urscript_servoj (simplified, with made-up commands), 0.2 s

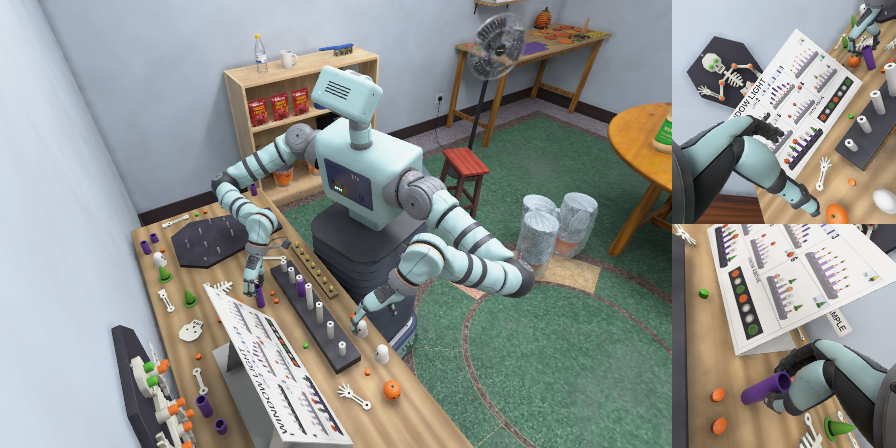R joints 65 44 -62 119 64 -95 93, 471 -49 80, 0 0 -100, 94 35 0, 25, tips 13 20 104, 20 57 105, 5 58 105. L joints 16 76 21 124 117 -101 43, 420 350 251, 0 0 -100, -91 42 0, 81, tips 13 10 103, 18 -89 104, 3 -90 105. Torso joints 210. Base. Camera 833 635 957, -55 -53 -65, -68 73 -2
right: servoj([1.1275, 0.7636, -1.0824, 2.0802, 1.1223, -1.6593, 1.6254])
right: rq_move(177)
right: set_thumb([0.013, 0.020, 0.104])
right: set_index([0.020, 0.057, 0.105])
right: set_middle([0.005, 0.058, 0.105])
left: servoj([0.2877, 1.3292, 0.3678, 2.1688, 2.0424, -1.7703, 0.7496])
left: rq_move(0)
left: set_thumb([0.013, 0.010, 0.103])
left: set_index([0.018, -0.089, 0.104])
left: set_middle([0.003, -0.090, 0.105])
set_torso([0.210])
set_base([0.000, 0.000, 0.0000])

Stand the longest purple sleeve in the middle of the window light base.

right: servoj([1.1233, 0.7625, -1.0841, 2.0785, 1.1150, -1.6554, 1.6236])
right: rq_move(179)
right: set_thumb([0.013, 0.022, 0.104])
right: set_index([0.019, 0.056, 0.105])
right: set_middle([0.005, 0.056, 0.105])
